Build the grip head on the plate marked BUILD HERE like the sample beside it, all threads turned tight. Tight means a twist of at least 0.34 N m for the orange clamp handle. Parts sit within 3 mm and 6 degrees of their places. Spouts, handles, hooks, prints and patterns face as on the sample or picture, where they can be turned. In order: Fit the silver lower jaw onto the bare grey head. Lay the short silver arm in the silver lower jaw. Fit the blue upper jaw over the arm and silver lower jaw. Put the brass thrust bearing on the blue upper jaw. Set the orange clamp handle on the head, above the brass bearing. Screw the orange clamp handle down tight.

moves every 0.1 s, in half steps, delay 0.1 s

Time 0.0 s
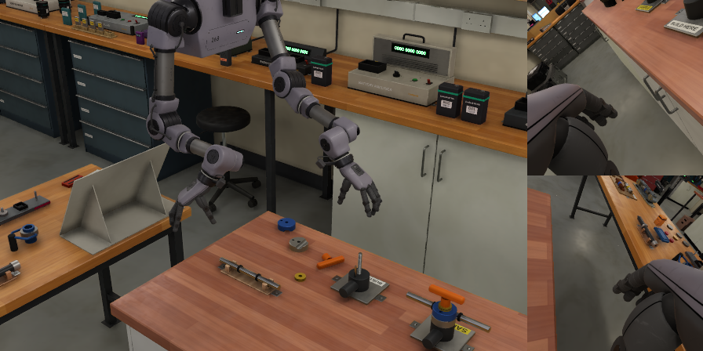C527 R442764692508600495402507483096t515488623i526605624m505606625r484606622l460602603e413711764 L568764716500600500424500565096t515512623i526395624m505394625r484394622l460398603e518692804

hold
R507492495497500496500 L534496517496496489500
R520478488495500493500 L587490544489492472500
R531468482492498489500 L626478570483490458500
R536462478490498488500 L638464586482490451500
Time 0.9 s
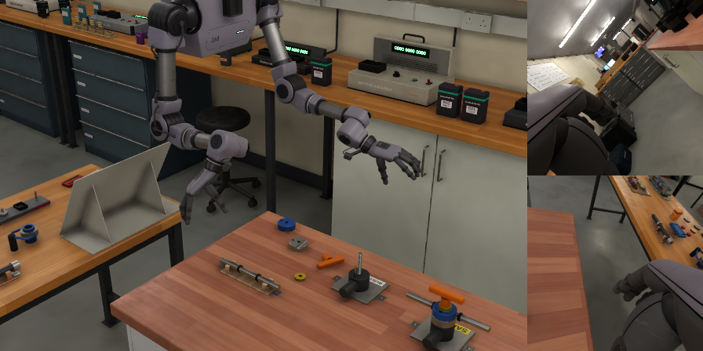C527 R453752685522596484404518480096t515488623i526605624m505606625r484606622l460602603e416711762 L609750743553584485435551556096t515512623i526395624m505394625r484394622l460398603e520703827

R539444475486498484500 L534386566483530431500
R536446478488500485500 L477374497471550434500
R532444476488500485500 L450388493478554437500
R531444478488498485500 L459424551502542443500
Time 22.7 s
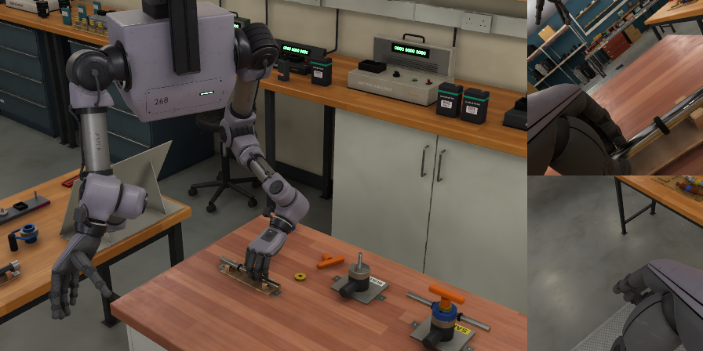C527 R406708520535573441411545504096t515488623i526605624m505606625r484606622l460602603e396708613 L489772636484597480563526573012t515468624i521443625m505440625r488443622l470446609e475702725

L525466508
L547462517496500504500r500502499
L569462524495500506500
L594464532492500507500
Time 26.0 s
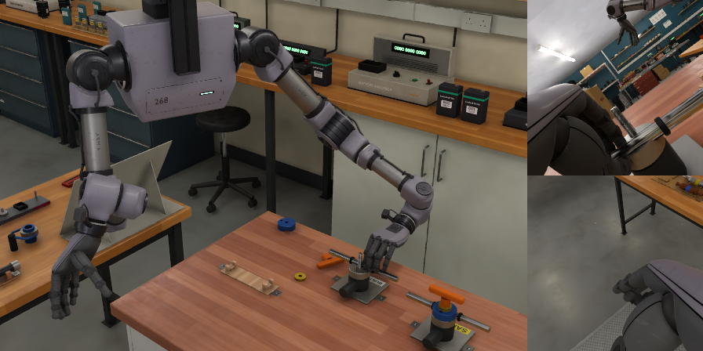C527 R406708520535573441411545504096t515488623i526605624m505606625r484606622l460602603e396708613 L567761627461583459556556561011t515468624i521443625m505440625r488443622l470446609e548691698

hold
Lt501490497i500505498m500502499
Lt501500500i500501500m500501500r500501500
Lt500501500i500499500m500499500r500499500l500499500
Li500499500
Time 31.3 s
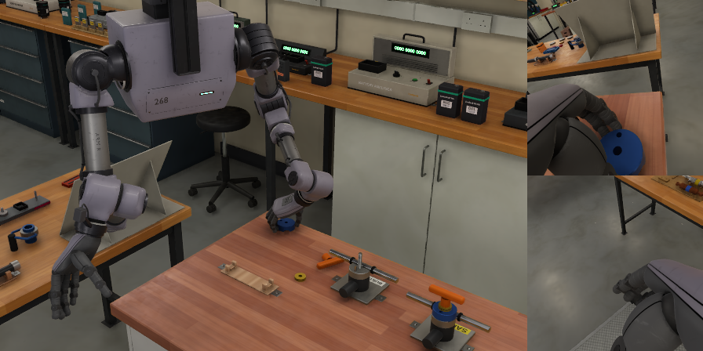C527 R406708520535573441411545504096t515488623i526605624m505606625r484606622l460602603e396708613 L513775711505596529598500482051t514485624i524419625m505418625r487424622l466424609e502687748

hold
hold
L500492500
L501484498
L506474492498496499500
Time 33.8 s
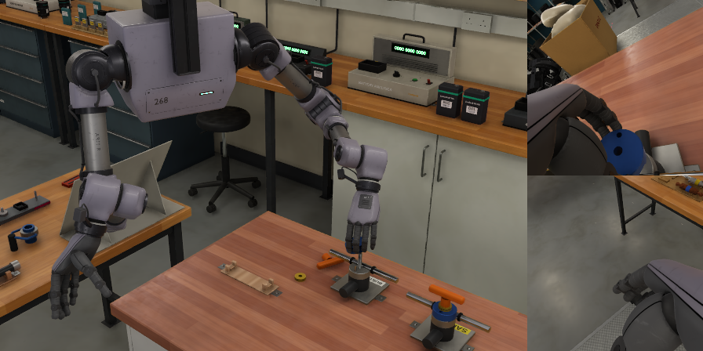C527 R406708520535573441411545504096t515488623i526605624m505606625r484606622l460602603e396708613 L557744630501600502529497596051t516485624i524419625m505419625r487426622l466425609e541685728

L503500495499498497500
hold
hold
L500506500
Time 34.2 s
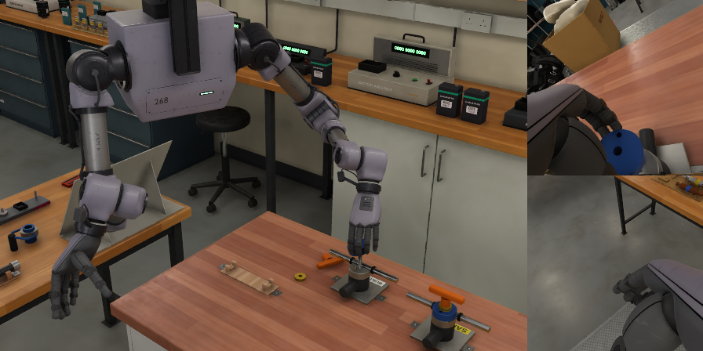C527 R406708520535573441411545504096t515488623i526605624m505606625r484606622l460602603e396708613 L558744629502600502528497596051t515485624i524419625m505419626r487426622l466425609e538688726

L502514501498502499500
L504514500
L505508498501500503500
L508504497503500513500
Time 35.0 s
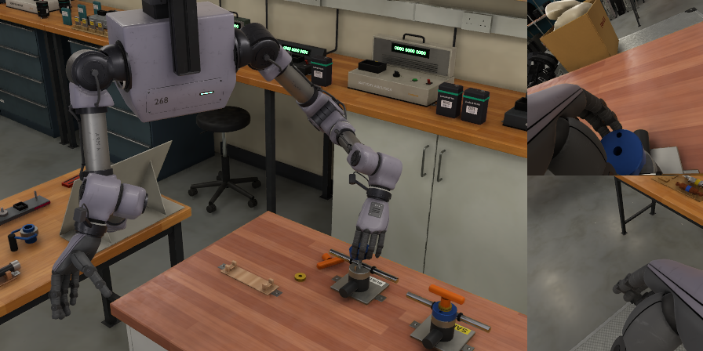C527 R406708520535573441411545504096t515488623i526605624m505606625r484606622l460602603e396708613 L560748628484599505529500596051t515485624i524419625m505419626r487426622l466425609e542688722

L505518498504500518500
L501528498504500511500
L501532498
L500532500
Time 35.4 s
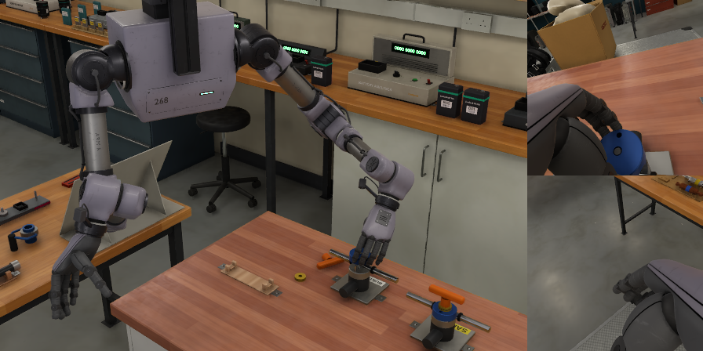C527 R406708520535573441411545504096t515488623i526605624m505606625r484606622l460602603e396708613 L560752628472596508529500596051t515485624i524419625m505419626r487426622l466425609e543690716

L500530500
L500522500
L500512500
hold
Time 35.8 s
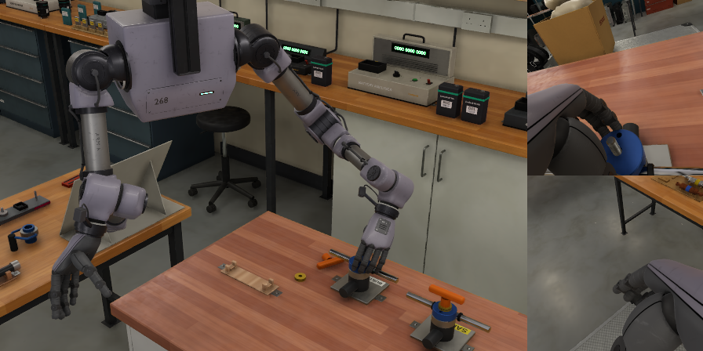C527 R406708520535573441411545504096t515488623i526605624m505606625r484606622l460602603e396708613 L560758628472596508529500596051t515485624i524419625m505419626r487426622l466425609e540693713

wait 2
Lt501489499i500506500m500505499
Lt500501500i500501500m500501500
Li500499500m500499500r500499500l500499500
hold
Lt500499500i500499500m500499500r500498500l500498500
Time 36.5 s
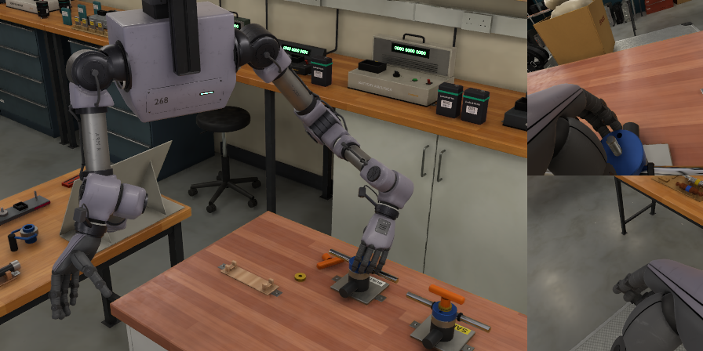C527 R406708520535573441411545504096t515488623i526605624m505606625r484606622l460602603e396708613 L560758628472596508529500596054t515488624i524418626m505418626r487426622l466425609e540693713

Lt500501500i500499500m500498500r500498500l500498500
Lt500505500i500495500m500495500r499494500l499495500
L500498500t500507500i501494500m500494500r499491500l498493500
L500496500t500505500i500496500m500497500r499491500l498492500
L500486500t500501500i500500499m500501500
L498474499i500502500l499497500
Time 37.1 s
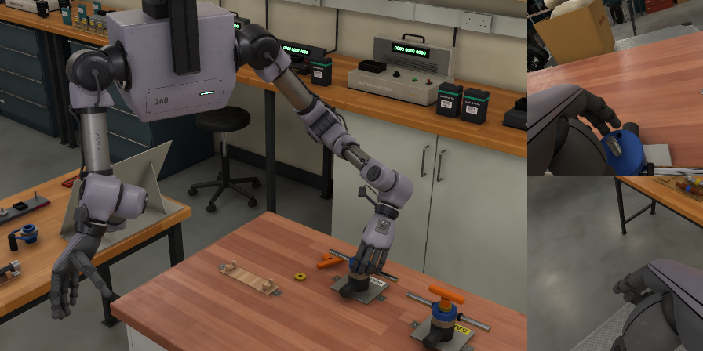C527 R406708520535573441411545504096t515488623i526605624m505606625r484606622l460602603e396708613 L560757628472596508529500596066t515493625i524412626m505412626r486416622l464417609e540693713

L493462501500494500500
L484458505499490497500
L461470514499480493500
L441488519497470487500
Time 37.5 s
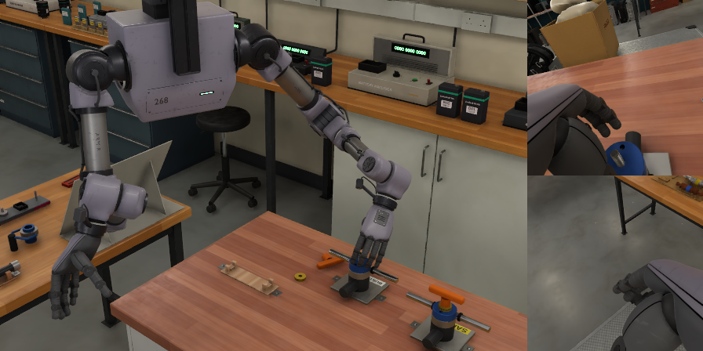C527 R406708520535573441411545503096t515488623i526605624m505606625r484606622l460602603e396708613 L559750629473596507525500597064t515493625i524414626m505414626r486414622l464413609e543689718

L417516527497462483500
L404538530497456479500
L399552532499454479500
L401560531502454479500
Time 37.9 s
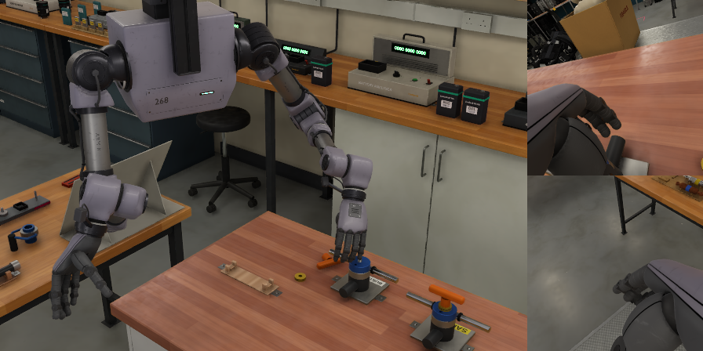C527 R406708520535573441411545504096t515488623i526605624m505606625r484606622l460602603e396708613 L543752633484599500499500600064t515493625i524414626m505414626r486414622l464413609e523693732

L414564528503462481500
L426564523505472487500
L446552518505482491500
L463538511503490495500
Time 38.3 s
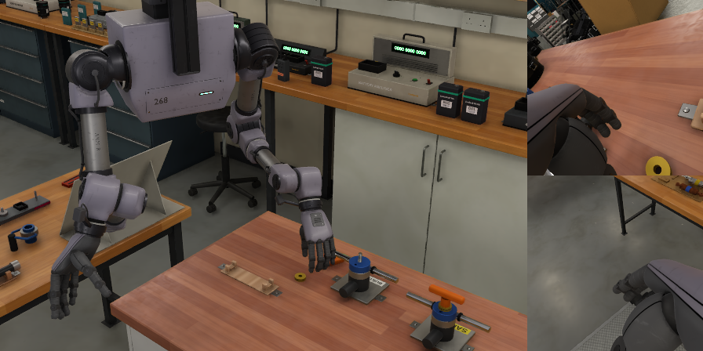C527 R406708520535573441411545504096t515488623i526605624m505606625r484606622l460602603e396708613 L526765639497600498471501596063t515493625i524414626m505414626r486414622l464413609e477700729

L481520506502496496500
L493508501501498498500
L498502499
hold
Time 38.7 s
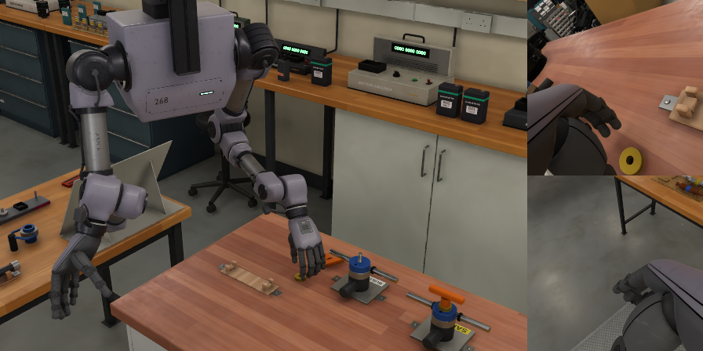C527 R406708520535573441411545504096t515488623i526605624m505606625r484606622l460602603e396708613 L520770641500600500466500594063t515493625i524414626m505414626r486414622l464413609e467699725

Ll500501500
L500502500t500497500i500503500m500504500r500504500l501504500
L500506500t500495500i500504500m500505500r500505500l501505500
L500512500i500504500m500505500r500505500l501505500
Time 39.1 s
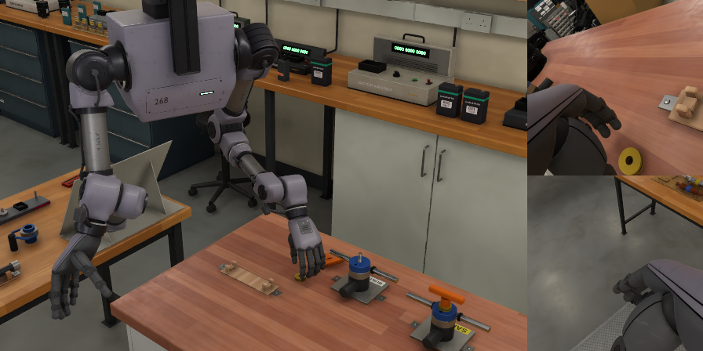C527 R406708520535573441411545504096t515488623i526605624m505606625r484606622l460602603e396708613 L520770641500600500466500594060t515491625i524416626m505416626r486416622l464416609e467699725

L502518501t500496500i500505500m500505500r500505500l501505500
L502518501t500496500i500505500m500505500r500505500l501505500
L500516500t500496500i500505500m500506500r500505500l501505500
L498516499t500496500i500505500m500506500r500505500l501505500
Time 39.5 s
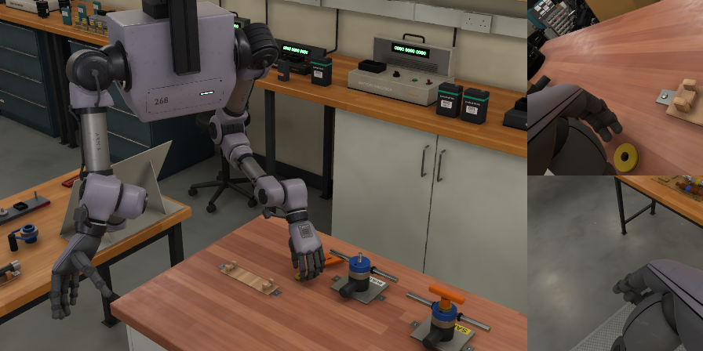C527 R406708520535573441411545504096t515488623i526605624m505606625r484606622l460602603e396708613 L521774641500600500466500594049t515486625i523422626m505423626r486422622l466423609e468699725

L500514500t500496500i499505500m500506500r500505500l501505500
L499510502t500496500i499506500m500506500r500505500l501505500
L500506500t500495500i499506500m500506500r500505500l501505500
Lt500495500i499506500m500506500r500505500l501505500
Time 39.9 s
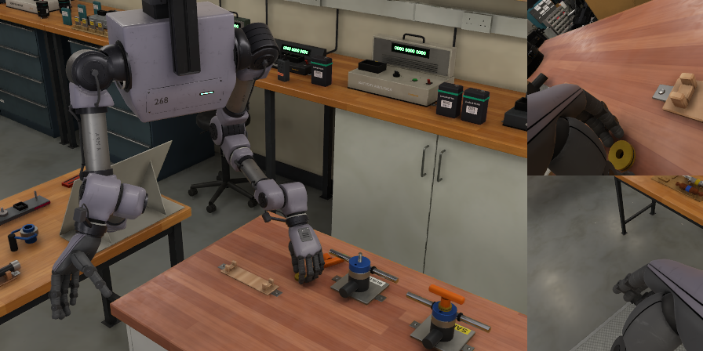C527 R406708520535573441411545504096t515488623i526605624m505606625r484606622l460602603e396708613 L520776641500600500466500594037t515481625i523428626m505430626r487428622l467429609e468700724

Lt500495500i499506500m500506500r500505500l501505500
Lt500494500i499506500m500506500r500505500l501505500
Lt500494500i499506500m500506500r500505500l501505500
Lt500493500i499506500m500506500r500505500l501505500
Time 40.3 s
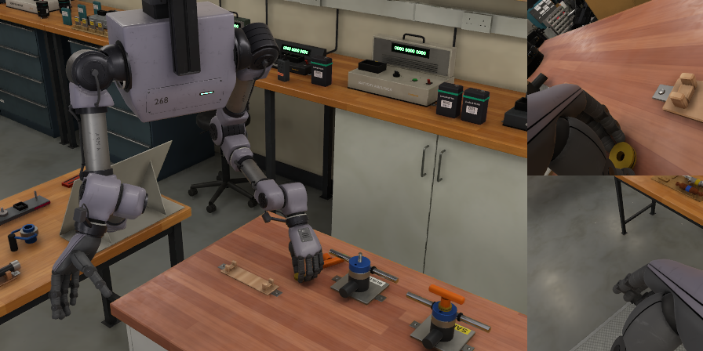C527 R406708520535573441411545504096t515488623i526605624m505606625r484606622l460602603e396708613 L521776641500600500466500594027t515478625i522435626m505437626r488435622l468435609e468700724

Lt500496499i500502499m500502499r501506500l501506500
Lt501491498i500503498m500502498r501507500l501505500
Lt501487497i500505498m500503498
Lt501485496i499507498
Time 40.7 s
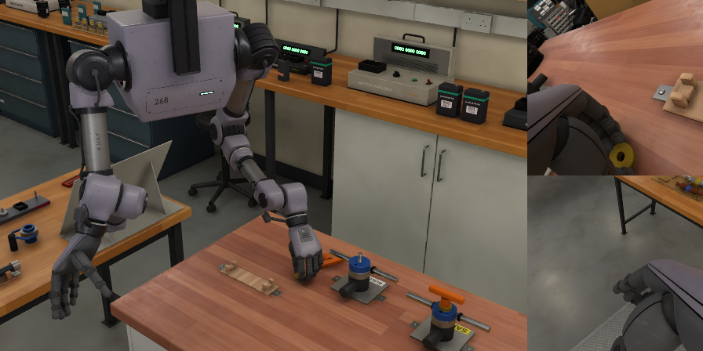C527 R406708520535573441411545504096t515488623i526605624m505606625r484606622l460602603e396708613 L521776641500600500466500594025t515477625i522437625m505438626r488442622l470442609e468700724

Lt501486497
Li499508498m500505498
L500496500
L500488500
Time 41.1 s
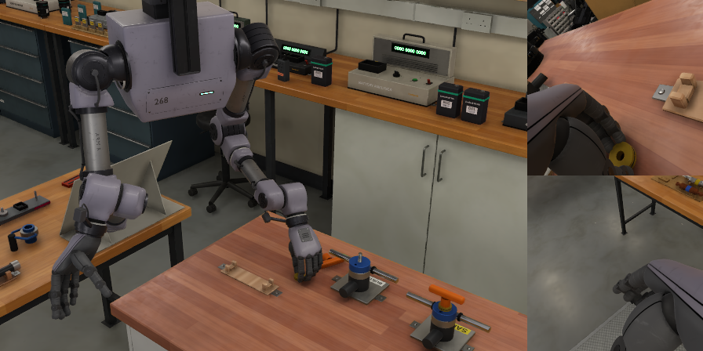C527 R406708520535573441411545504096t515488623i526605624m505606625r484606622l460602603e396708613 L520776641500600500466500594023t515476624i522437626m505438626r488444622l470443609e468700724

L502474501
L504460500500498500500
L515446496496488500500
L530434490491476500500
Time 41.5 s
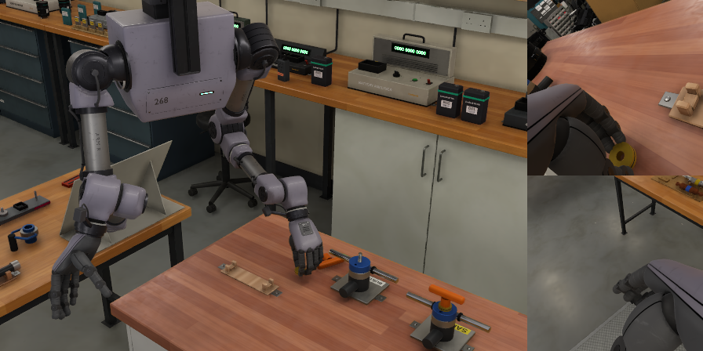C527 R406708520535573441411545504096t515488623i526605624m505606625r484606622l460602603e396708613 L521770641500600500465500594023t514476624i522437626m505438626r488444622l470443609e467699725

L547428486486464497500
L560430483480452495500
L569430479477444493500
L575432475478440491500
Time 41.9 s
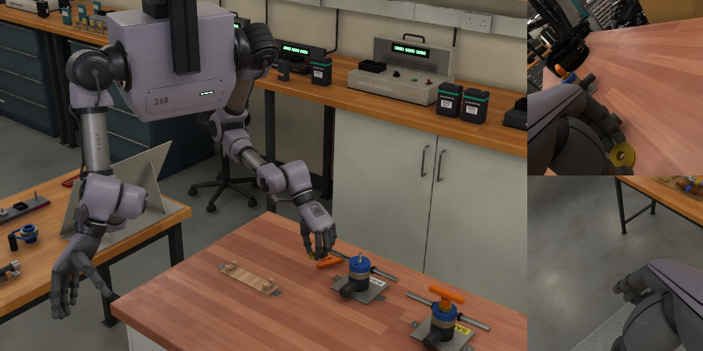C527 R406708520535573441411545503096t515488623i526605624m505606625r484606622l460602603e396708613 L532755638504599488439512578023t514476624i522437626m505438626r488444622l470443609e468699727

L578444474481446488500
L579462473484454487500
L575482475488464489500
L565498477493474492500
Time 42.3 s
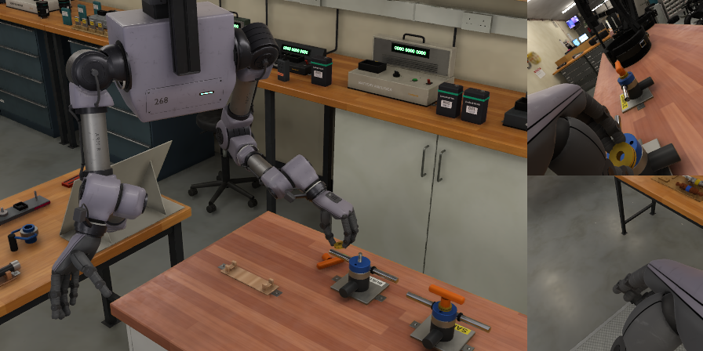C527 R406708520535573441411545503096t515488623i526605624m505606625r484606622l460602603e396708613 L549744632517596479417526549023t514476624i522437626m505438626r488444622l470443609e473702722

L551508483496484494500
L533508488497492496500
L519506494499496497500
hold
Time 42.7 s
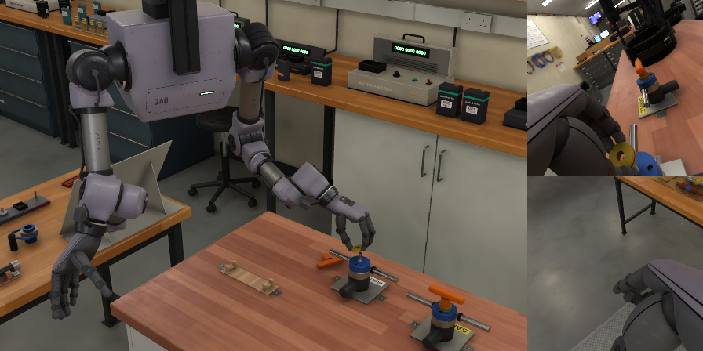C527 R406708520535573441411545504096t515488623i526605624m505606625r484606622l460602603e396708613 L559746629523595478413530539023t514476624i522437626m505438626r488444622l470443609e483706718

hold
hold
Lt503487497
L500502500
L499506502
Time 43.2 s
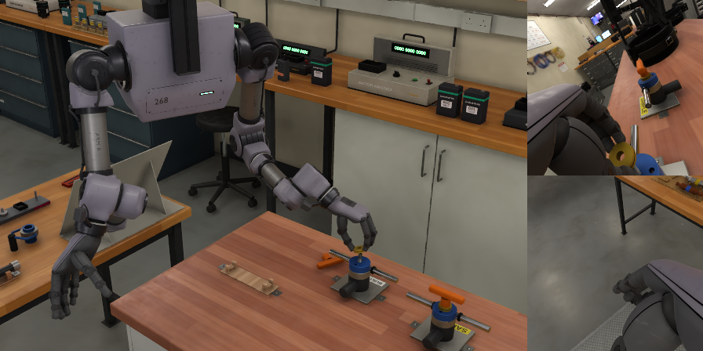C527 R406708520535573441411545504096t515488623i526605624m505606625r484606622l460602603e396708613 L559746629524595478413531538023t515476624i522437626m505438626r488444622l470443609e483706718

L499510502
L501510498
L504508496501500503500
L507504495509500509500
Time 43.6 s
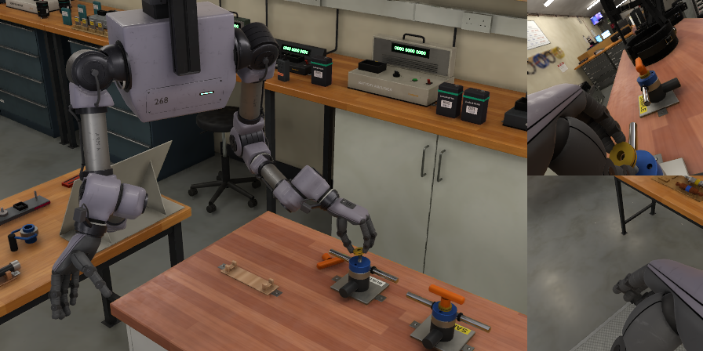C527 R406708520535573441411545504096t515488623i526605624m505606625r484606622l460602603e396708613 L559748629524595478413531538023t516476624i522437626m505438625r488444622l470443609e483706718

L507502495518500518500
L506500492523500525500
L505502494522500527500
L503508495519500521500t500487497m500504499
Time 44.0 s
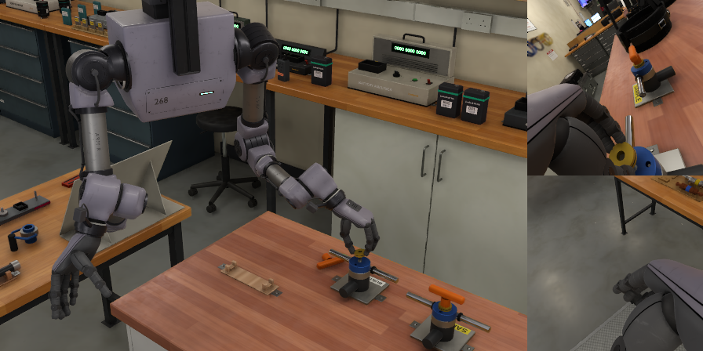C527 R406708520535573441411545504096t515488623i526605624m505606625r484606622l460602603e396708613 L560749628512599488410516541023t516476624i522437626m505438625r488444622l470443609e488708712

L502514496512500513500
L501520498507500508500
L500524500
L500518500502500501500
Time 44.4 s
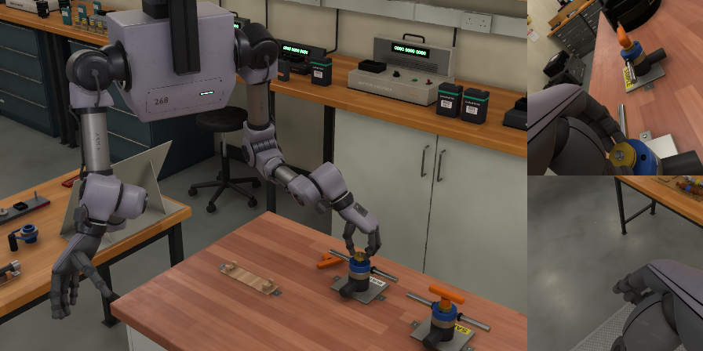C527 R406708520535573441411545504096t515488623i526605624m505606625r484606622l460602603e396708613 L560752628501600498409501542023t514476624i522437626m505438626r488444622l470443609e493710707

L500510500
hold
L500502500
hold
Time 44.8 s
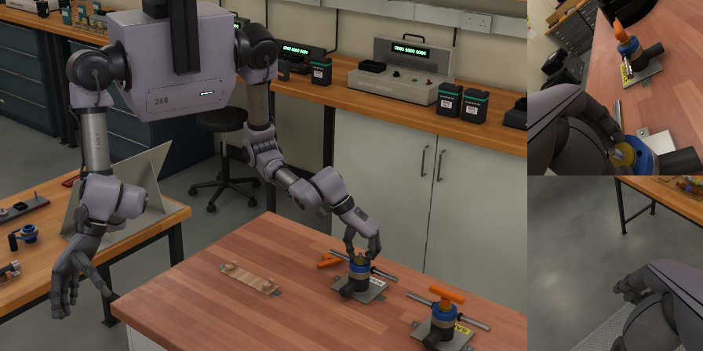C527 R406708520535573441411545504096t515488623i526605624m505606625r484606622l460602603e396708613 L561754628500600499409501542023t514476624i522437626m505438626r488444622l470443609e493710707

hold
Lt502488498
Lt502492499i500501500m500506496r500501499
Lt501506502i501488502m500513486r501509492l501505498
Lt501523502i503471502m500519468r501520472l504518486
Lt500530499i503467500m500518456r501516456l504523466
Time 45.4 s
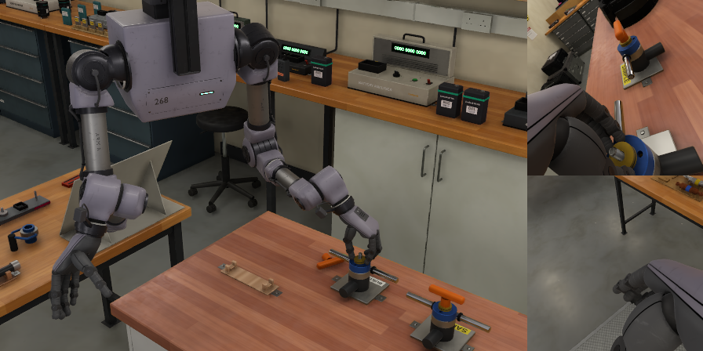C527 R406708520535573441411545504096t515488623i526605624m505606625r484606622l460602603e396708613 L561754628501600499409501542029t515479626i522431627m505440620r489450616l470446608e493710707

Lt500529496i503472496m500514462r499504459l502515459
Lm500500481r499498476l500502469
Li501492498m500500492l499497485
Lr500499495
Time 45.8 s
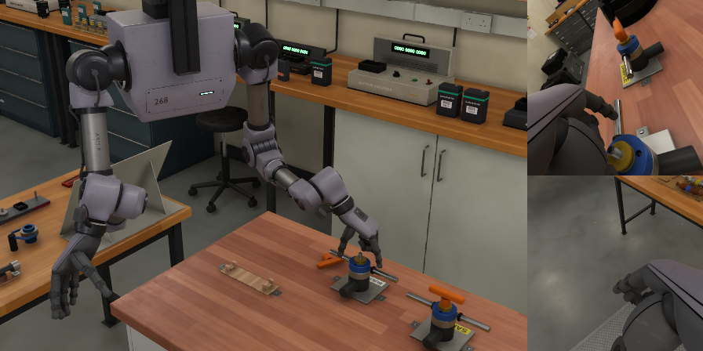C527 R406708520535573441411545504096t515488623i526605624m505606625r484606622l460602603e396708613 L561754628500600499409501542069t515510623i526397625m505456577r489461570l474465564e493710707

Ll500498497
L500494500
L500486500
L500472500
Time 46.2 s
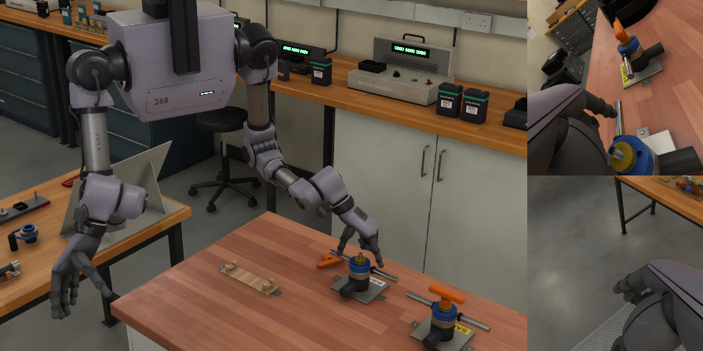C527 R406708520535573441411545504096t515488623i526605624m505606625r484606622l460602603e396708613 L560753628500600499409501542071t515512623i526395624m505457574r489460566l473462560e493710707

L500456500
L499446502502500501500
L497446501
L498454499
